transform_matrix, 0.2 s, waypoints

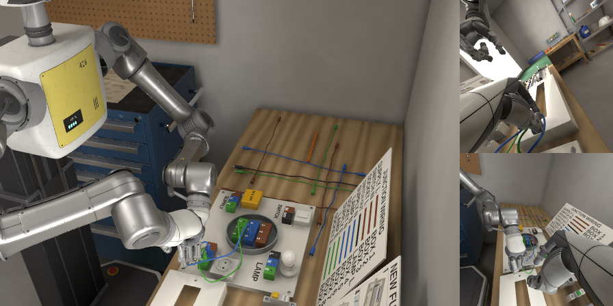R 527 -259 241, -30 20 -93, 54 84 0, 14, tips 15 29 134, 16 71 135, 7 47 80, -11 43 71. L 497 -170 70, 7 -33 -94, -21 92 -34, 0, tips 19 -46 123, 19 -59 125, 7 -48 68, -11 -46 60. Base. Camera 912 -895 966, -30 77 -56, 94 35 -3
right matrix: -0.788 0.540 -0.296 0.527 0.504 0.841 0.195 -0.259 0.355 0.005 -0.935 0.241; gripper: 0.014; thumb: 0.015 0.029 0.134; index: 0.016 0.071 0.135; middle: 0.007 0.047 0.080; ring: -0.011 0.043 0.071
left matrix: -0.976 -0.205 0.072 0.497 -0.217 0.917 -0.334 -0.170 0.002 -0.342 -0.940 0.070; gripper: 0.000; thumb: 0.019 -0.046 0.123; index: 0.019 -0.059 0.125; middle: 0.007 -0.048 0.068; ring: -0.011 -0.046 0.060
base: 0.000 0.000 0.000

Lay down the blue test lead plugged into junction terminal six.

right matrix: -0.789 0.536 -0.302 0.528 0.500 0.845 0.192 -0.261 0.358 0.000 -0.934 0.242; gripper: 0.013; index: 0.016 0.071 0.136; middle: 0.007 0.048 0.079; ring: -0.011 0.043 0.072
left matrix: -0.976 -0.206 0.075 0.496 -0.219 0.916 -0.337 -0.171 0.001 -0.346 -0.938 0.067; thumb: 0.021 -0.063 0.115; index: 0.023 -0.043 0.115; middle: 0.007 -0.048 0.067
